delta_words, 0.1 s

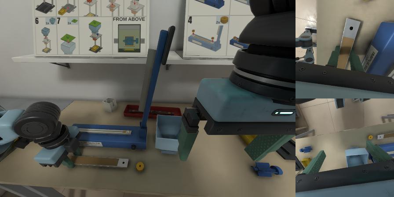R 120 164 90, 0 100 0, -100 0 0, 110. L -274 390 185, 0 100 0, 5 0 100, 27. Base. Camera 1152, 0 54 84, 100 0 0

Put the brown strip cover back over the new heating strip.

R right 0 L up 4 tipaway 0 close 27
